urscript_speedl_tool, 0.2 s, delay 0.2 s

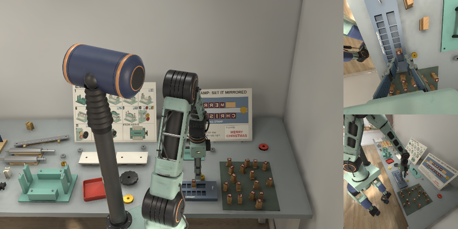R 62 1121 1164, 0 100 1, -1 -1 100, 26. Base. Camera 2015, -2 58 82, 100 4 0

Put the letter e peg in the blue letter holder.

speedl(in_tool([-0.241, -0.006, -0.002, 0.01, -0.01, -1.08]), a=5)
rq_move(207)
set_base([0.000, 0.000, 0.00])
